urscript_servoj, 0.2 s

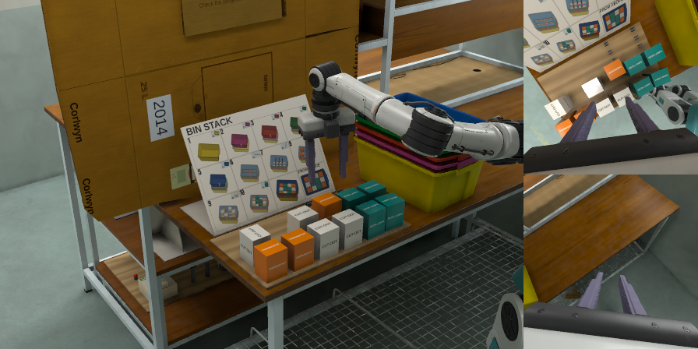R joints 145 73 -106 115 106 -94 57, 424 -328 1209, 45 9 -89, -20 -96 -20, 38. L joints 60 133 -58 96 -65 96 -19, 140 633 1102, 4 -5 -100, 19 -98 5, 69. Torso joints 386. Base. Camera -1343 894 1869, 89 -6 -45, -8 -100 -2
servoj([2.5284, 1.2757, -1.8437, 2.0011, 1.8519, -1.6345, 0.9980]) # right
rq_move(180) # right
servoj([1.0399, 2.3249, -1.0130, 1.6756, -1.1411, 1.6692, -0.3288]) # left
rq_move(118) # left
set_torso([0.386])
set_base([0.000, 0.000, 0.0000])

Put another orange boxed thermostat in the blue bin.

servoj([2.5275, 1.2767, -1.8446, 2.0034, 1.8498, -1.6335, 0.9993]) # right
servoj([1.1232, 2.3500, -1.1983, 1.6182, -1.2321, 1.5896, -0.3179]) # left
